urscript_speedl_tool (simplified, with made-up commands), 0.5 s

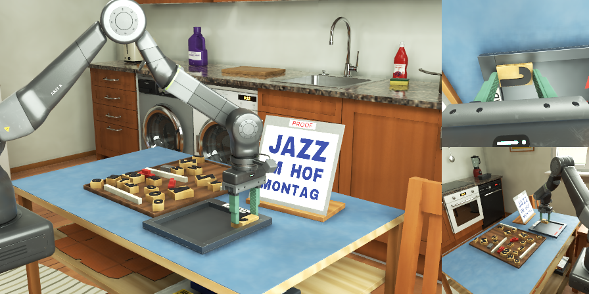R 52 495 1256, 0 100 0, -70 0 -71, 59. Base. Camera 530, 0 25 97, 100 1 0

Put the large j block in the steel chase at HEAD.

speedl(in_tool([0.001, 0.001, 0.001, 0.00, 0.00, 0.00]), a=5)
rq_move(83)
set_base([0.000, 0.000, 0.000])
